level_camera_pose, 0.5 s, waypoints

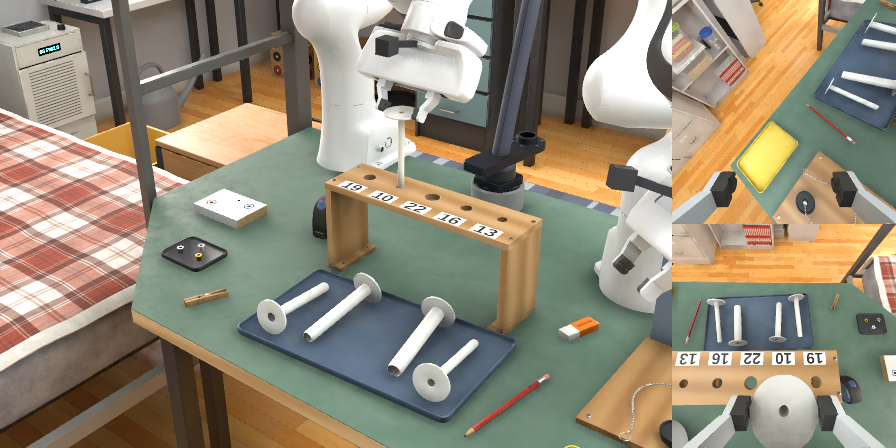R 84 475 1257, -39 82 -43, -76 -2 65, 54. L 318 521 835, -68 71 -16, 1 23 97, 80. Camera 1467, -2 47 88, 100 3 0
R521619564461582457424498565054 L580630459432571484501523597080

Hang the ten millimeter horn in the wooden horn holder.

R520641564471590469424498565045
